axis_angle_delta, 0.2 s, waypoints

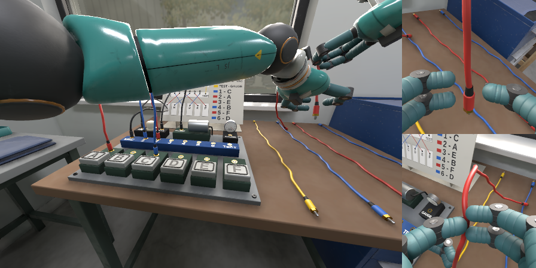R 604 -308 282, 74 32 -59, 38 -92 -2, 0, tips 0 -11 129, 12 5 131, -12 4 131. L 551 -302 185, 40 -80 -45, -81 -54 24, 25, tips 0 22 129, 12 -21 130, -12 -21 130. Base. Head 0 23. Camera 201 0 251, 92 0 -39, 0 -100 0

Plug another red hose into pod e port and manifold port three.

right position: 0.0 0.0 0.0; rotation: -0.97 0.22 0.03 0.3; thumb: 0.0 0.6 -0.4; index: 0.0 -0.5 -0.4; middle: 0.0 -0.5 -0.4
left position: 0.2 -0.1 -0.1; rotation: 0.21 0.07 0.98 4.9; gripper: 2.5; thumb: 0.0 0.0 0.1; middle: 0.0 0.0 0.0
base: 0.1 0.0 0.0
